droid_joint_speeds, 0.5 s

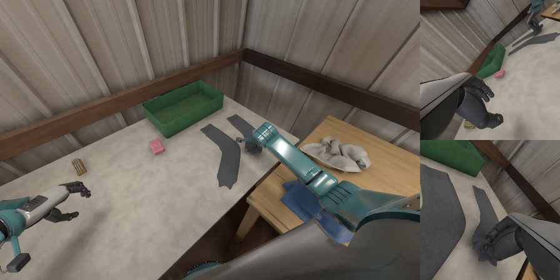R joints 16 33 -15 92 4 -73 55, 494 -402 39, 0 0 -100, 78 -63 0, 0, tips 15 41 123, 19 57 125, 4 55 124. L joints 68 77 -97 118 33 -16 41, 435 264 143, 21 -15 -97, -79 56 -26, 41, tips 15 -19 125, 21 -74 125, 4 -74 125. Torso joints 379. Base. Head -22 48. Camera 118 -30 634, 62 -25 -74, -38 -93 0

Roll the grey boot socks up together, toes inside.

[0.04, -0.10, -0.08, 0.33, -0.07, -0.35, 0.01, 1.00, 0.000, 0.002, 0.000, -0.001, -0.002, -0.002, 0.000, 0.000, 0.000, 0.00, 0.00, 0.00, 0.00, 0.00, 0.00, 0.00, 0.58, 0.000, 0.000, 0.000, 0.000, 0.000, 0.000, 0.000, 0.000, 0.000, 0.000, 0.000, 0.000, 0.000, 0.00, 0.00]
